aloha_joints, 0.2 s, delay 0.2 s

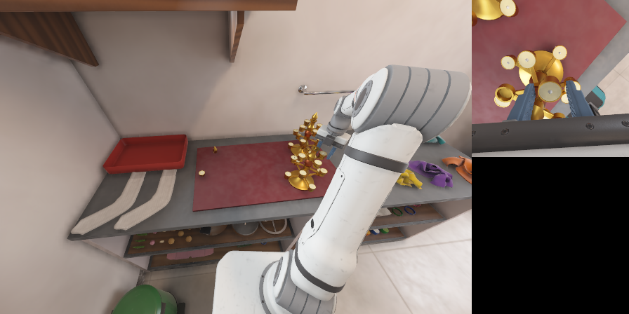R joints 26 22 98 0 59 16, 533 -229 202, 0 0 -100, -67 -74 0, 43. Torso joints 457. Base. Camera 5 152 691, 71 2 -70, 3 -100 0
[0.450, 0.393, 1.713, 0.000, 1.037, 0.283, 0.39, 0.457, 0.000, 0.000, 0.000]

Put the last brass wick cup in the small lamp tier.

[0.429, 0.383, 1.647, 0.000, 1.115, 0.296, 0.39, 0.457, 0.000, 0.000, 0.000]
